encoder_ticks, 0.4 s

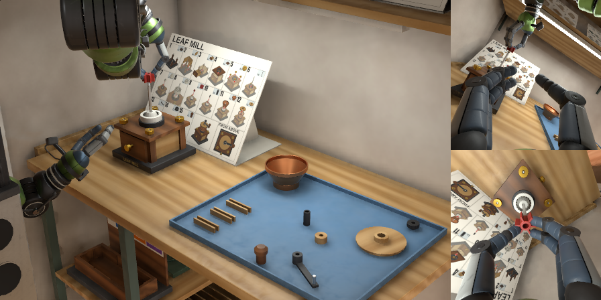R joints -51 56 51 -38 -100 -98, 560 275 250, 0 8 -100, -78 62 5, 13, tips 0 -16 144, 12 15 146, -12 13 145. L joints -3 -40 97 152 -75 -55, 334 183 177, 92 12 36, -6 -89 45, 30, tips 0 24 145, 12 -23 146, -12 -23 146. Torso joints 713. Base. Camera -564 -1135 880, 64 64 -44, 70 -72 -3
1470,2682,2628,1620,912,928,13,0,-16,144,12,15,146,-12,13,145,2014,1590,3150,3781,1199,1427,30,0,24,145,12,-23,146,-12,-23,146,713,0,0,2048

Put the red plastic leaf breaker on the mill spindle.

1470,2666,2571,1625,971,973,0,0,-9,142,12,7,143,-12,8,143,2014,1590,3150,3781,1199,1427,30,0,24,145,12,-23,146,-12,-23,146,713,0,0,2048
